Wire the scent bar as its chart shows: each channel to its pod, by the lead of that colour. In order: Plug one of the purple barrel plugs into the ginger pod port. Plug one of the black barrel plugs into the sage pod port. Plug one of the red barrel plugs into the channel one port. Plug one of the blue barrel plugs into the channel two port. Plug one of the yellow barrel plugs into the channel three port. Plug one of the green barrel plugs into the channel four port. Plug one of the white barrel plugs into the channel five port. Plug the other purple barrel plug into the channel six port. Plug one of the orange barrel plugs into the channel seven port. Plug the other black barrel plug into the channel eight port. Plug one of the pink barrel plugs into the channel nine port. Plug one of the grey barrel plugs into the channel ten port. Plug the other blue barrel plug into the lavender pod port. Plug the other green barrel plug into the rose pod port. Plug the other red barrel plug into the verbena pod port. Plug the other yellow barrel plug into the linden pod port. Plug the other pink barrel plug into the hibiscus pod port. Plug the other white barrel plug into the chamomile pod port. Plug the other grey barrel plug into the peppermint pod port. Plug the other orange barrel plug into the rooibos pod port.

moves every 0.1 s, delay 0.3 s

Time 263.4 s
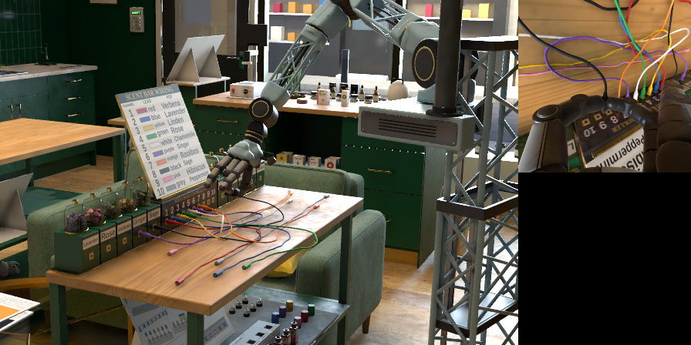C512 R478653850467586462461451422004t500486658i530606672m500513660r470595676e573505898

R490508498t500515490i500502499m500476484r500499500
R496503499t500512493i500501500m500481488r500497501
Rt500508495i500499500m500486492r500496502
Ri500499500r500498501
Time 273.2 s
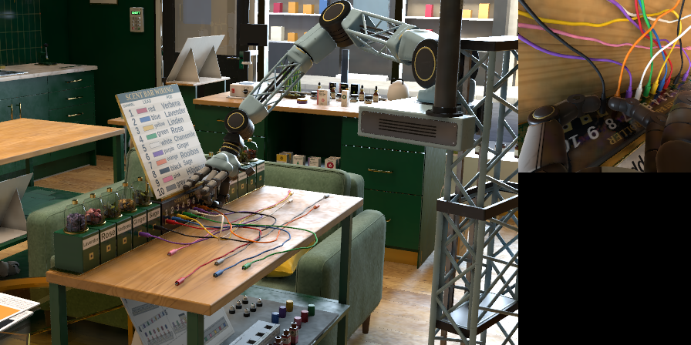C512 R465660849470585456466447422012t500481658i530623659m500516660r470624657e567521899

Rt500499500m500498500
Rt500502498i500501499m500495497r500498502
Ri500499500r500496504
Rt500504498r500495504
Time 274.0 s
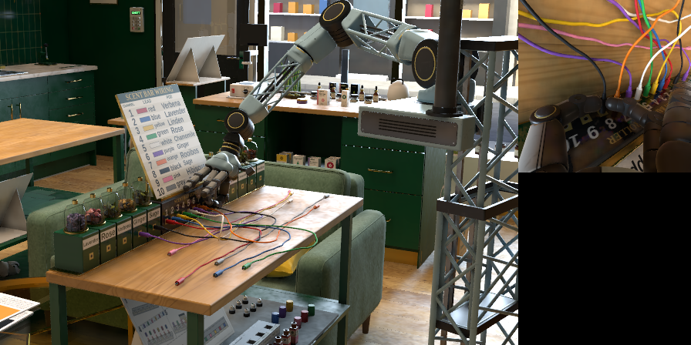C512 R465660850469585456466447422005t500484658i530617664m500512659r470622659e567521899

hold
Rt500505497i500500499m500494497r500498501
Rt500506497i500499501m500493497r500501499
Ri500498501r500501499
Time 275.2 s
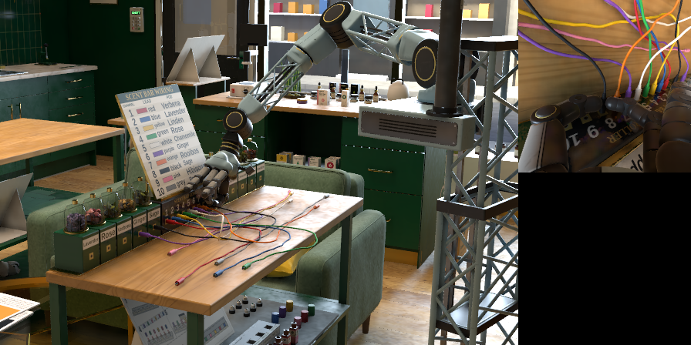C512 R465660850474585453467447422004t500484658i530615665m500511660r470617664e567523900

R495500502t500511494i500497502m500486492r500497502
R494501503t500511493i500492505m500485491r500497502
R493501503
R492501503t500512493i500493504m500484490r500496503
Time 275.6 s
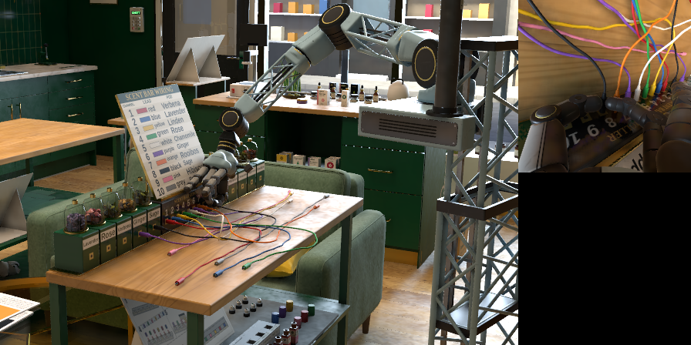C512 R465660850476585452467447422004t500484658i530614665m500511660r470617664e566524899

R492501504t500513492i500495503
Rm500482488
R493500503i500497502r500495503
R494500502
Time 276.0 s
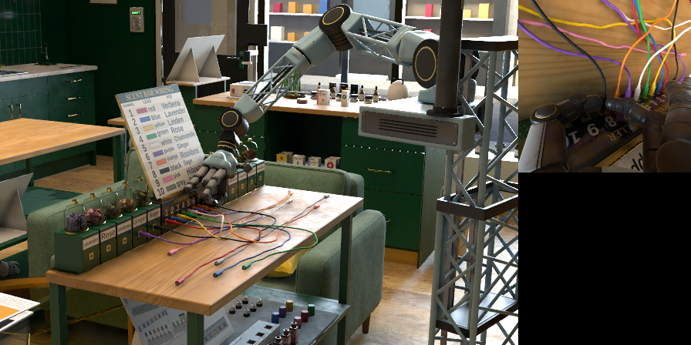C512 R465660850476584452469446422004t500484658i530605671m500511660r470616664e566525900

R495500502t500514491i500497501m500481487r500495504
Ri500497501m500480486
hold
Rt500515490i500498501m500479485r500494505
R495500502500502497500
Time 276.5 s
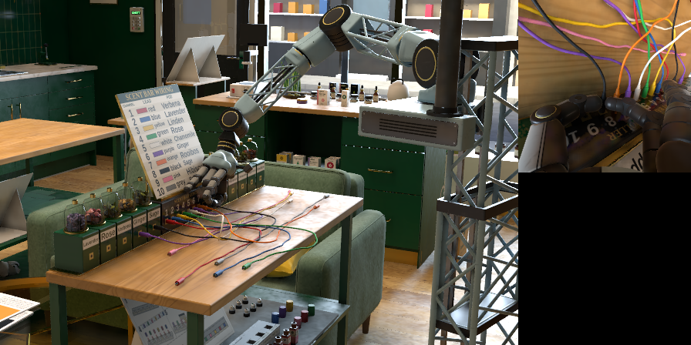C512 R465660850476584452469446421004t500484659i530602673m500511660r470616664e566524900

Rt500516490i500497502m500477484r500493505
hold
Rt500517489i500497502m500476483r500492506
R496500502t500509495i500499500m500487492r500496503
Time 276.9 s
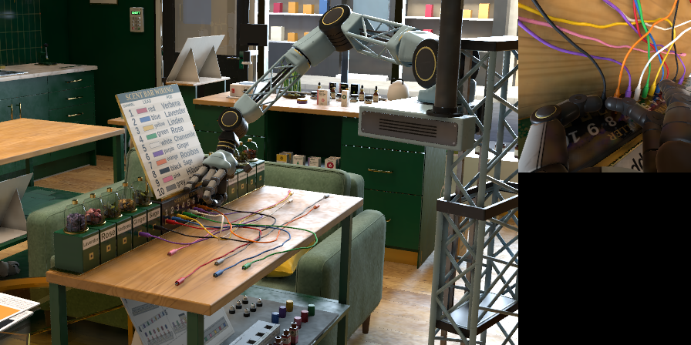C512 R465660850477584452469446422004t500484658i530599674m500511660r470617664e566525900

R497500501t500500499i500501499m500499500r500499500
Rt500499500m500501500r500501499
R498501501t500499500i500502499r500499500
Rt500499500m500502500r500499501
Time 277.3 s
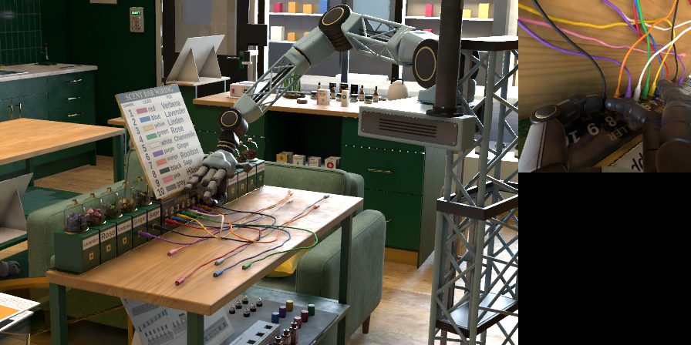C512 R465660850476584452469446422004t500484659i530596675m500511660r470616664e566524900

Rt500498500m500502500
R499499502t500495500i500502499m500505500
R501495504t500495500i500513493m500507500r500504496
R504490506t500497500i500516490r500505495
R508485507t500500499i500516490m500503500r500506495
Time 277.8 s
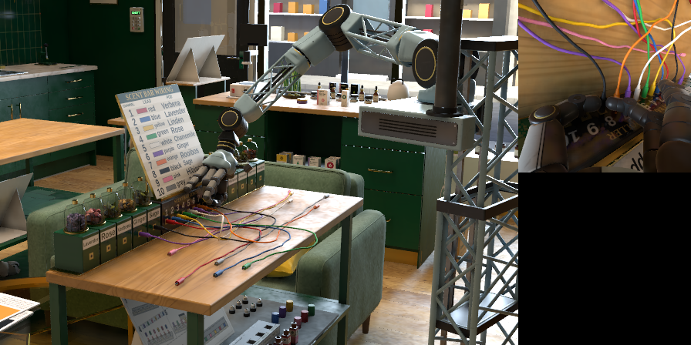C512 R465660850476584452469447421008t500482658i530598674m500513660r470617664e566524900

R511483506i500513491r500508493
R514484504i500510493r500506495
R511488502i500507494r500505495
R506493502r500504496
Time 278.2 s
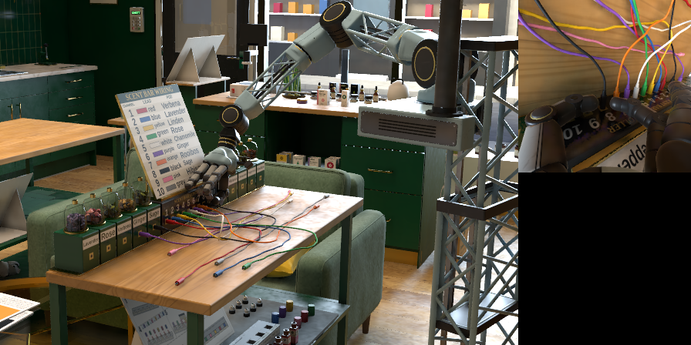C512 R466656852477585453467447422018t500478658i530613666m500519660r470617664e568520900

Rr500504496
Ri500504496r500503497
Ri500503497
R500499499
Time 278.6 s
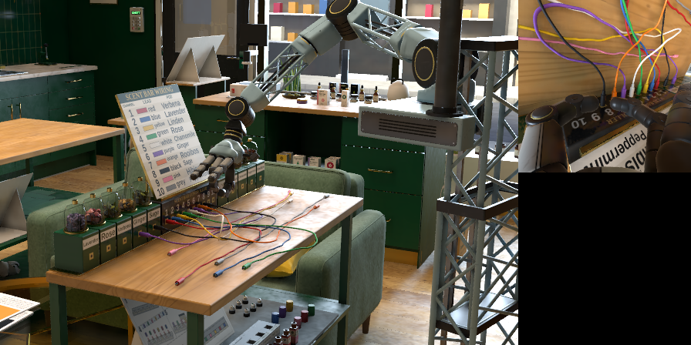C512 R471651853477585453466447422017t500479657i530622659m500519660r470621660e572515901

R502496491501498500500r500503497
R504492480502495500500i500503497
R502490468504490500500r500503497
R499490461506486500500i500503497r500503497
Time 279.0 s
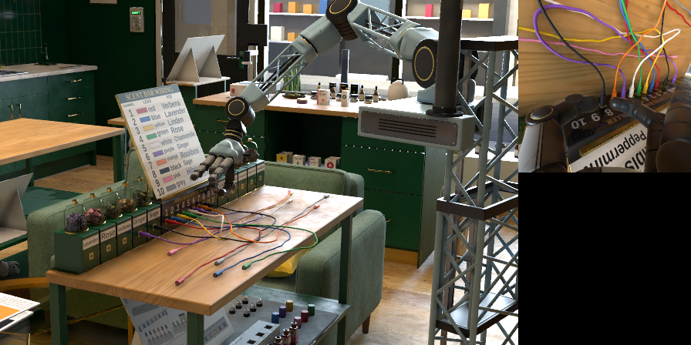C512 R471651852478585453467448422017t500479657i530620661m500519660r470619662e572515900

R494492457507483500500i500503497r500503497
R492494456507482500500i500506495r500503497
R490496457507482501500i500507494
R488497457507482502500i500505496
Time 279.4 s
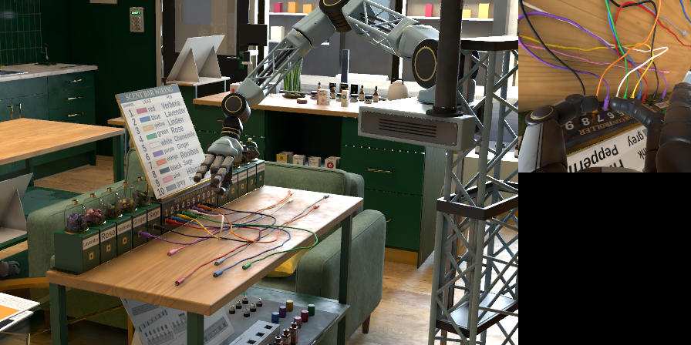C512 R471647838485588456481453414017t500479657i530618663m500519660r470617663e562507893

R487497456507482502500i500503497
R486498457507482502500r500506495
R486499458507482503500
R486500458507482504500
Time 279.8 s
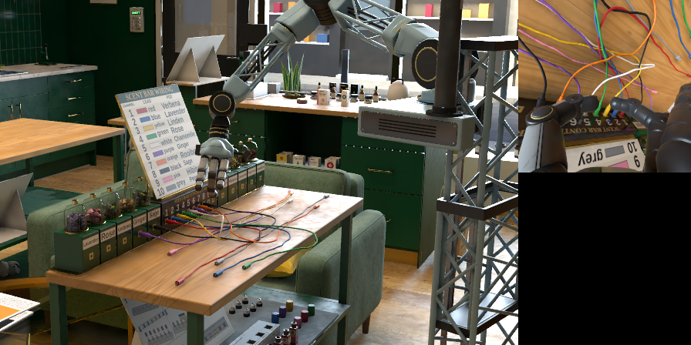C512 R467646823493592461502461408017t500479657i530623658m500519660r470616665e552503884

R486499457506482504500r500505496
R486499457506482504500r500505496
R486500457506482505500r500505496
R487501458506482505500r500504496
